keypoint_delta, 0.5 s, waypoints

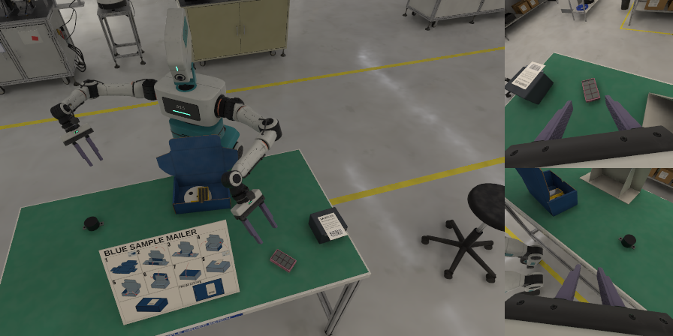R -747 1037 1049, 42 82 -39, -68 0 -74, 40. L 41 1064 670, 50 77 -39, -66 4 -75, 79. Base. Camera 1182, -1 72 69, 100 1 0

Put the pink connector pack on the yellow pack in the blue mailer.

R500500500 L532508462527478484517486503 B500500500
